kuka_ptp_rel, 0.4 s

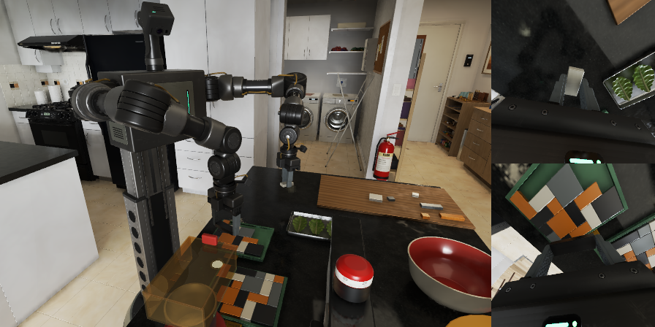R joints 96 10 -119 100 -62 2 -90, 489 -96 1000, 0 -1 -100, 100 -2 0, 77. L joints 95 39 -113 109 -70 -3 40, 483 280 1011, 0 0 -100, 88 -47 0, 25. Torso joints 881. Base. Camera 1000 -621 1496, -59 72 -36, 77 63 0

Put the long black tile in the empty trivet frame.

R: PTP_REL {A1 -1.11, A2 -12.58, A3 -0.56, A4 -6.20, A5 1.48, A6 1.85, A7 -7.27}
R: GRIP(72.0)
L: PTP_REL {A1 0.09, A2 0.22, A3 0.01, A4 0.06, A5 -0.01, A6 0.07, A7 -0.16}
L: GRIP(20.8)
